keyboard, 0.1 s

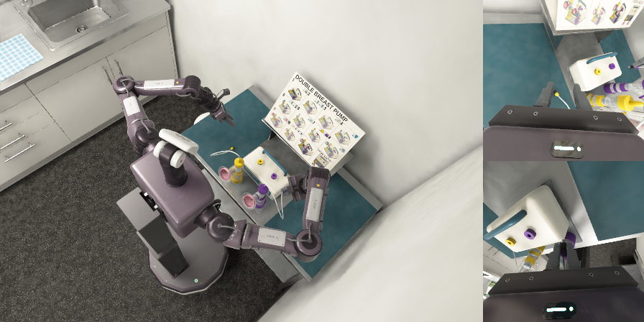R 301 1401 534, -42 90 14, 26 26 -93, 13. L 47 1341 869, 63 77 -12, 24 -34 -91, 39. Base. Camera 1553, 6 90 44, 100 -7 0

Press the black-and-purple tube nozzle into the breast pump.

R> a5 r3 w16 k2 e3 j2 x6 L> a2 f12 s3 k3 q4 j1
